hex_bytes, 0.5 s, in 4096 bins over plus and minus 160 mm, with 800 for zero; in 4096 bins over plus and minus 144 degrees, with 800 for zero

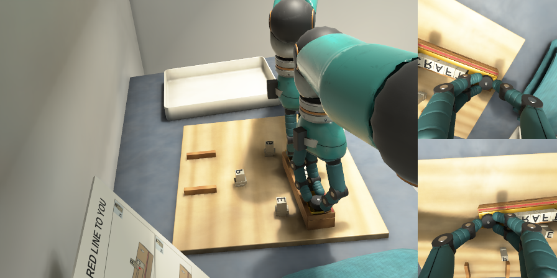R 108 460 729, 0 100 0, 1 0 -100, 16, tips 0 -17 146, 12 17 146, -12 16 146. L 121 460 569, -1 100 0, 38 1 -92, 16, tips 0 17 145, 12 -16 147, -12 -17 147. Base. Camera 526, -6 51 86, 99 11 0

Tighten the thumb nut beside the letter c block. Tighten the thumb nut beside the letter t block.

7FB7FD7FF8007FF7D9DAB80079D81B80084380A8008528107FA8048008018007D5DAD8008768228007BC80C8007AE813800800800
